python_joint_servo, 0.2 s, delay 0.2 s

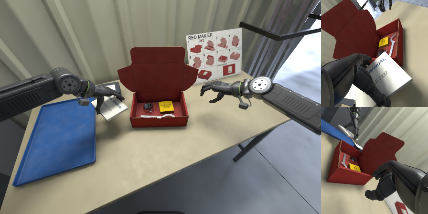R joints 64 61 -71 91 122 -36 -52, 580 -213 917, 23 35 -91, 50 76 42, 39, tips 13 13 104, 17 65 105, 3 65 105, -10 66 102, -23 68 92. L joints 84 63 -89 105 89 -50 -4, 532 220 912, 0 0 -100, -70 71 0, 81, tips 14 17 100, 19 -103 97, 3 -91 104, -11 -91 101, -24 -86 87. Torso joints 666. Base. Head 0 47. Camera 133 0 1335, 68 0 -73, 0 -100 0
right.servo_j([1.124, 1.072, -1.234, 1.596, 2.126, -0.636, -0.906])
right.gripper.move(0.039)
right.move_thumb(0.013, 0.013, 0.104)
right.move_index(0.017, 0.065, 0.105)
right.move_middle(0.003, 0.065, 0.105)
right.move_ring(-0.010, 0.066, 0.102)
right.move_little(-0.023, 0.068, 0.092)
left.servo_j([1.473, 1.099, -1.560, 1.831, 1.551, -0.864, -0.075])
left.gripper.move(0.081)
left.move_thumb(0.014, 0.017, 0.100)
left.move_index(0.019, -0.103, 0.097)
left.move_middle(0.003, -0.091, 0.104)
left.move_ring(-0.011, -0.091, 0.101)
left.move_little(-0.024, -0.086, 0.087)
torso.move(0.666)
base.move(0.000, 0.000, 0.000)
head.move(0.002, 0.822)

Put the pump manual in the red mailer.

right.servo_j([1.121, 1.073, -1.233, 1.597, 2.128, -0.634, -0.910])
left.servo_j([1.445, 0.770, -1.500, 1.549, 1.850, -1.007, -0.648])
left.move_thumb(0.011, 0.012, 0.101)
left.move_middle(0.004, -0.083, 0.106)
left.move_ring(-0.010, -0.084, 0.103)
left.move_little(-0.024, -0.085, 0.087)
torso.move(0.667)
head.move(-0.001, 0.822)
